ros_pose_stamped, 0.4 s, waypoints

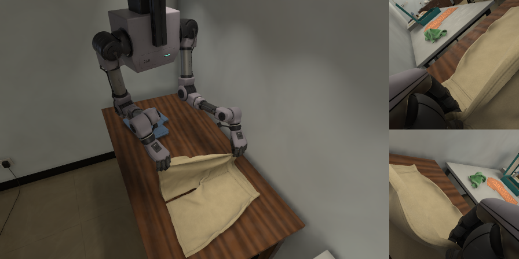R 405 -231 219, 0 -1 -100, 98 20 0, 0, tips 15 45 121, 21 58 125, 5 61 125, -11 55 122, -30 55 109. L 522 165 121, 0 0 -100, -92 39 0, 0, tips 16 -44 122, 21 -58 125, 5 -58 125, -11 -53 122, -30 -54 110. Base. Camera 993 -617 1015, -55 54 -64, 68 73 4
right_pose: {position: {x: 0.4048, y: -0.2308, z: 0.2190}, orientation: {x: 0.631, y: 0.776, z: -0.002, w: 0.003}}
right_gripper: {position: 0.0000}
right_thumb: {thumb_x: 0.0152, thumb_y: 0.0452, thumb_z: 0.1214}
right_index: {index_x: 0.0215, index_y: 0.0583, index_z: 0.1245}
right_middle: {middle_x: 0.0050, middle_y: 0.0608, middle_z: 0.1252}
right_ring: {ring_x: -0.0114, ring_y: 0.0546, ring_z: 0.1218}
right_little: {little_x: -0.0298, little_y: 0.0554, little_z: 0.1094}
left_pose: {position: {x: 0.5221, y: 0.1651, z: 0.1213}, orientation: {x: 0.553, y: -0.833, z: 0.000, w: 0.001}}
left_gripper: {position: 0.0000}
left_thumb: {thumb_x: 0.0160, thumb_y: -0.0439, thumb_z: 0.1217}
left_index: {index_x: 0.0214, index_y: -0.0585, index_z: 0.1253}
left_middle: {middle_x: 0.0050, middle_y: -0.0580, middle_z: 0.1245}
left_ring: {ring_x: -0.0113, ring_y: -0.0527, ring_z: 0.1219}
left_little: {little_x: -0.0295, little_y: -0.0541, little_z: 0.1096}
base: {forward: 0.0000, left: 0.0000, turn_left: 0.000}

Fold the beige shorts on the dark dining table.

right_pose: {position: {x: 0.4068, y: -0.2316, z: 0.2200}, orientation: {x: 0.631, y: 0.776, z: -0.002, w: 0.003}}
right_thumb: {thumb_x: 0.0192, thumb_y: 0.0692, thumb_z: 0.1084}
right_index: {index_x: 0.0205, index_y: 0.0414, index_z: 0.1176}
right_middle: {middle_x: 0.0050, middle_y: 0.0529, middle_z: 0.1211}
right_ring: {ring_x: -0.0116, ring_y: 0.0553, ring_z: 0.1218}
right_little: {little_x: -0.0302, little_y: 0.0563, little_z: 0.1094}
left_pose: {position: {x: 0.5238, y: 0.1653, z: 0.1224}, orientation: {x: 0.559, y: -0.829, z: 0.000, w: -0.001}}
left_thumb: {thumb_x: 0.0190, thumb_y: -0.0681, thumb_z: 0.1090}
left_index: {index_x: 0.0205, index_y: -0.0418, index_z: 0.1186}
left_middle: {middle_x: 0.0050, middle_y: -0.0505, middle_z: 0.1213}
left_ring: {ring_x: -0.0114, ring_y: -0.0530, ring_z: 0.1219}
left_little: {little_x: -0.0297, little_y: -0.0540, little_z: 0.1096}
base: {forward: 0.0977, left: -0.0281, turn_left: 0.000}
